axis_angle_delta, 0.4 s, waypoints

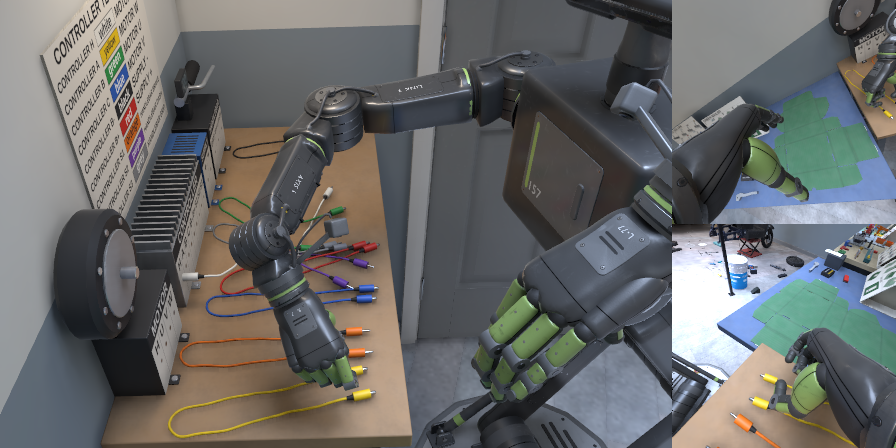R 430 78 928, -42 0 -91, 2 100 -1, 16, tips 17 25 106, 17 68 107, 6 43 74, -10 41 66, -22 39 59. L 329 335 1232, 0 0 -100, -100 0 0, 96, tips 15 12 123, 21 -106 124, 4 -106 125, -13 -107 122, -28 -104 102. Base. Camera 579 612 1634, -19 -76 -63, -96 26 -2

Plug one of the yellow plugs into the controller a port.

right position: -0.9 1.0 -4.8; rotation: 0.59 0.33 0.74 0.7; gripper: 1.6; thumb: 0.0 0.0 0.0; index: 0.0 0.0 0.0; middle: 0.0 0.0 0.0; ring: 0.0 0.0 0.0; little: 0.0 0.0 0.0
left position: 0.1 0.0 0.0; rotation: 0.09 0.99 -0.07 0.1; thumb: 0.0 0.0 0.0
base: 0.0 0.0 0.0
